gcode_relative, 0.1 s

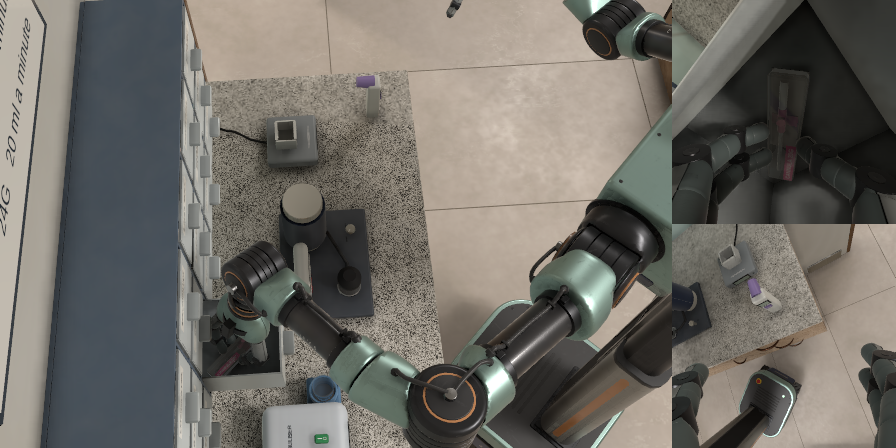R 651 -252 1207, 16 40 -90, 43 -85 -30, 126, tips 0 -75 146, 12 74 147, -12 74 147. L 432 636 1293, 3 29 -96, -100 0 -4, 21, tips 0 19 145, 12 -21 146, -12 -17 145. Camera 70 791 2542, 28 -31 -91, -75 -66 -1

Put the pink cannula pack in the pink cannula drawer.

T2 G91 G1 X0.0 Y0.0 Z0.0 A0.0 B0.0 C0.0 S23.2
T2 M100 (thumb) 0.0 2.3 0.1
T2 M100 (index) 0.0 -2.3 0.1
T2 M100 (middle) 0.0 -2.0 0.0
